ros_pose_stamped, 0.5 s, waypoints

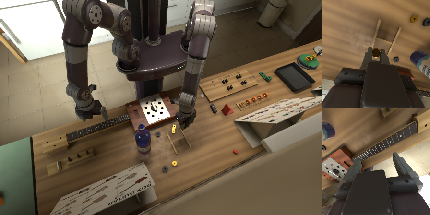R 247 -434 196, 0 -1 -100, -34 -94 0, 94. L 430 -23 120, 17 2 -98, 11 -99 0, 24. Base. Camera 702 -325 948, -44 24 -86, 41 91 5
right_pose: {position: {x: 0.2473, y: -0.4339, z: 0.1962}, orientation: {x: 0.985, y: -0.174, z: 0.002, w: 0.003}}
right_gripper: {position: 0.0940}
left_pose: {position: {x: 0.4297, y: -0.0228, z: 0.1200}, orientation: {x: -0.994, y: -0.056, z: -0.088, w: 0.007}}
left_gripper: {position: 0.0240}
base: {forward: 0.0000, left: 0.0000, turn_left: 0.000}

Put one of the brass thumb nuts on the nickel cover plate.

right_pose: {position: {x: 0.2473, y: -0.4336, z: 0.1963}, orientation: {x: 0.985, y: -0.174, z: 0.002, w: 0.002}}
left_pose: {position: {x: 0.3274, y: -0.0985, z: 0.1153}, orientation: {x: -0.997, y: -0.006, z: -0.083, w: 0.003}}
left_gripper: {position: 0.0002}
base: {forward: 0.0002, left: -0.0001, turn_left: 0.000}
